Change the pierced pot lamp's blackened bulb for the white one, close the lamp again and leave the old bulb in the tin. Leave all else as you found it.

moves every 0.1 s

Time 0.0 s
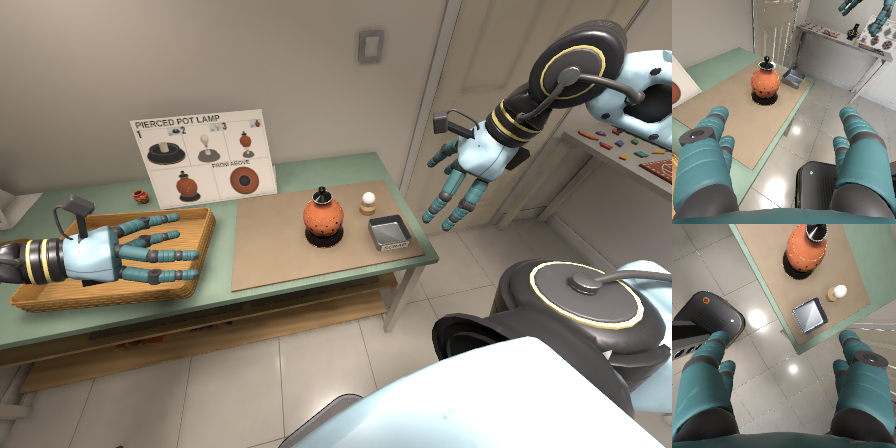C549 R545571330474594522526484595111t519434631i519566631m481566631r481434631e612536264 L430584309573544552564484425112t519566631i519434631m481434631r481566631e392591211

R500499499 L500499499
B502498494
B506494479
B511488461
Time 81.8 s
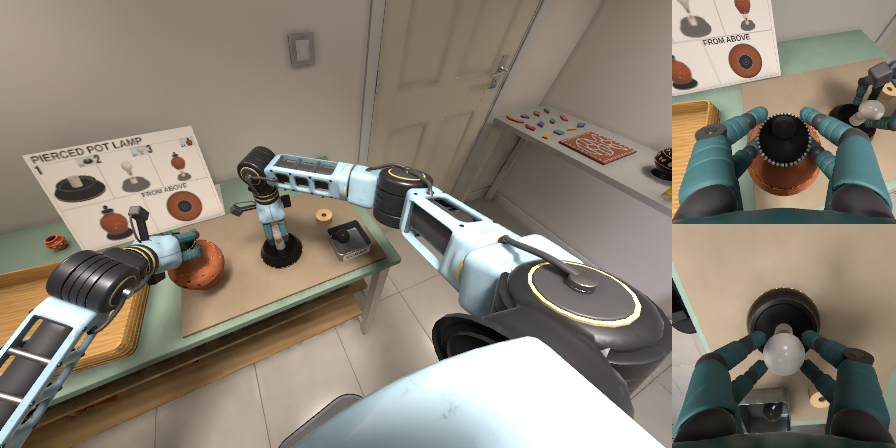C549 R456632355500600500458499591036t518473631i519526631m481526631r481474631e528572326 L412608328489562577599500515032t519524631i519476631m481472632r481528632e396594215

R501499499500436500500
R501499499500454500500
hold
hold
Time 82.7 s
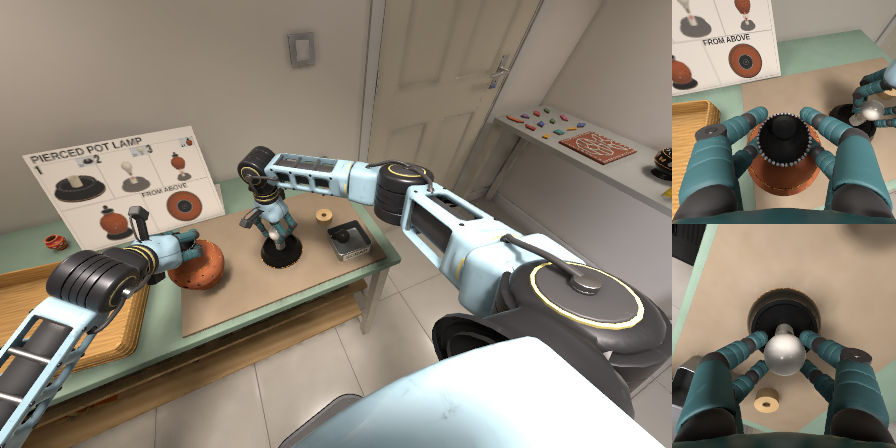C549 R456632355500600500414500550030t518477631i519523631m481524631r481476631e528570326 L412608328489562577599500515032t519524631i519476631m481472632r481528632e396594215

R501499499t500505500i500495500m500496500r500504500
Rt500505500i500499500m500501500r500504501
Rt500500499m500501500
Rt500502499i500498499m500499500r500499500
Rt500507497i500488496m500488497r500508497
Rt500514495i500478492m500480493r500517493
Rt500518494i500473489m500475490r500524490
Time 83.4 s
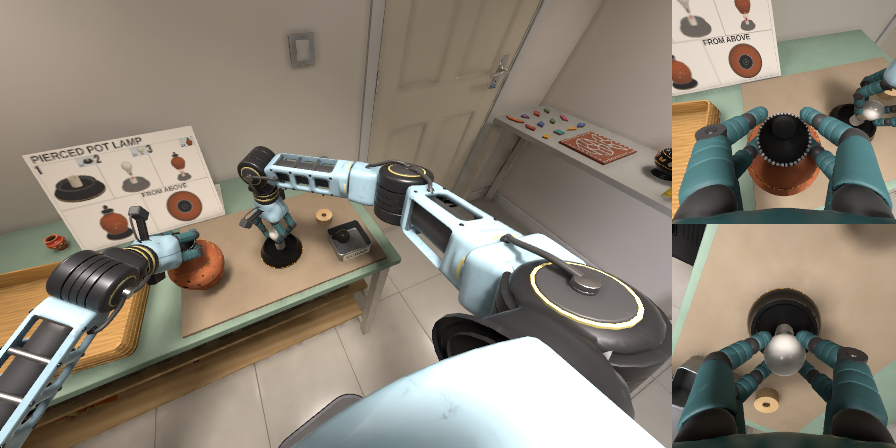C549 R456632355500600500414500550023t519480630i519520631m481521630r481481630e528570326 L412608328489562577599500515032t519524631i519476631m481472632r481528632e396594215

R501499499500504500500t500515495i500478492m500480493r500519493
R501499499500523500500t500512497i500483494m500485495r500515495
R501499499500544500500
R501499499500561500500
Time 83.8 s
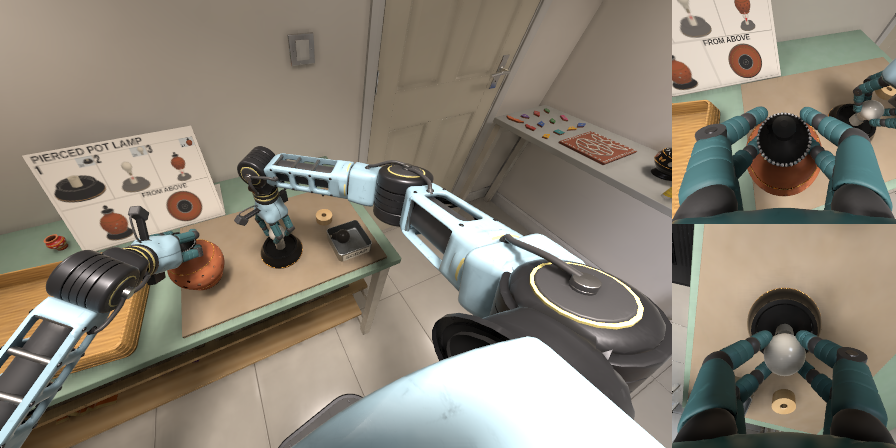C549 R456632355500600500433500574023t519481631i519520631m481521630r481481630e528571326 L412608328489562577599500515032t519524631i519476631m481472632r481528632e396594215

R501499499500567500500t500513495i500480492m500482493r500517493
R501499499500569500500t500515495i500477491m500480493r500520492e497507497
R501499499501569500500t499517493i500475489m500478491r500522490
R501500499501570500500t499516494
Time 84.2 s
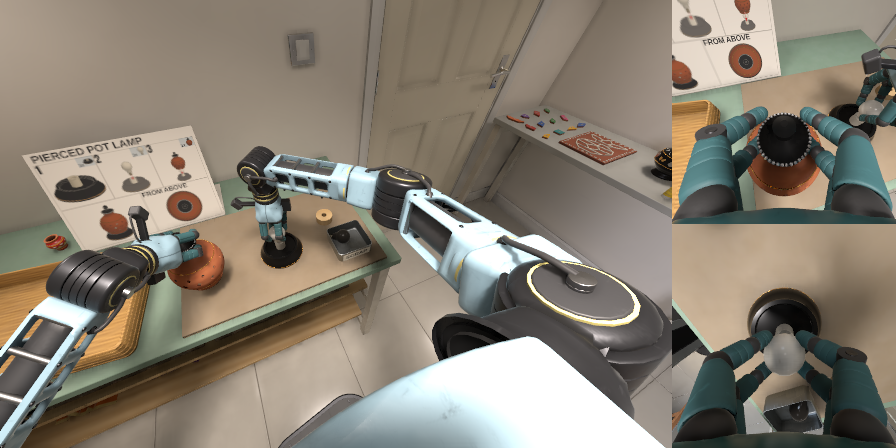C549 R456632355500600500507500600022t519481631i519520631m481520630r481481630e527573326 L412608328489562577599500515032t519524631i519476631m481472632r481528632e396594215

R501500499501570500500
R501499499500570500500m500478491r500521491
R502500500500569500500
R502500500500569500500
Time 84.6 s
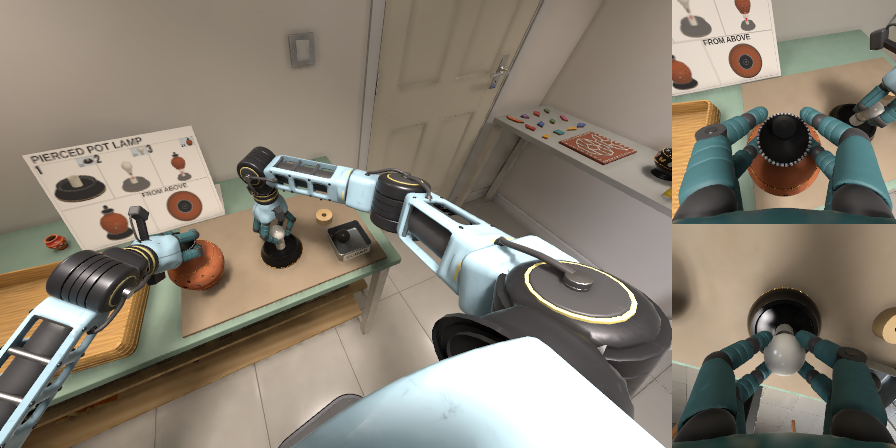C549 R456632355500600500578500563022t519481631i519519631m481520630r481481630e527574325 L412608328489562577599500515032t519524631i519476631m481472632r481528632e396594215

R502500499501569500500e497508496
R502500499501569500500
R502500499500569500500
R502500499500570500500
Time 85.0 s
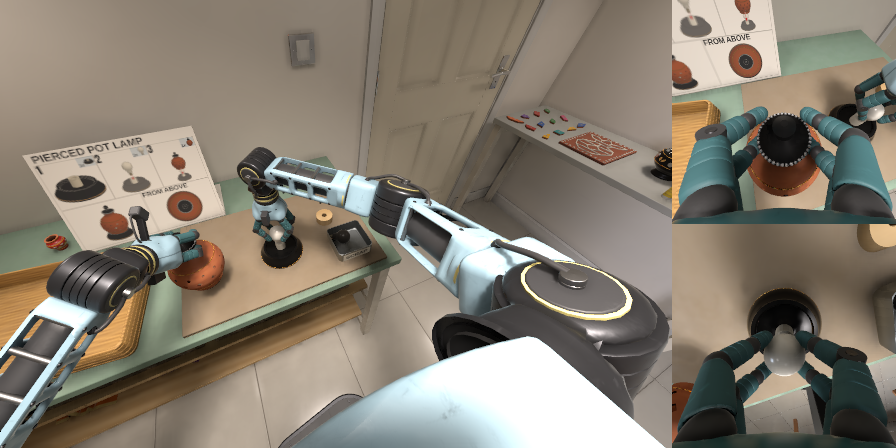C549 R456632355500600500599500487022t519481631i519520631m481520630r481481630e527577324 L412608328489562577599500515032t519524631i519476631m481472632r481528632e396595215

R502500499500570500500
R502500499500570500500
R502500499500569500500
R502500499500569500500e494510494
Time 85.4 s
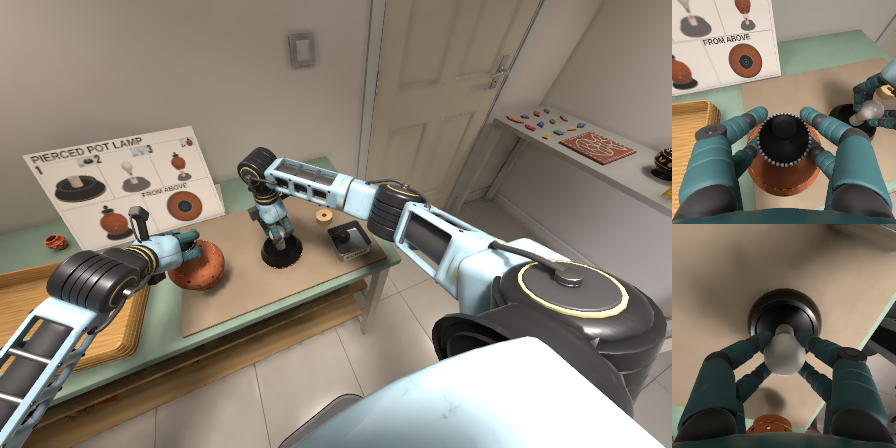C549 R456632355500600500558500419022t519481631i519519631m481520630r481481630e527579323 L412608328489562577599500515032t519524631i519476631m481472632r481528632e396595215

R502500499500569500500
R502500498500569500500
R502500498500569500500
R502500498500569500500
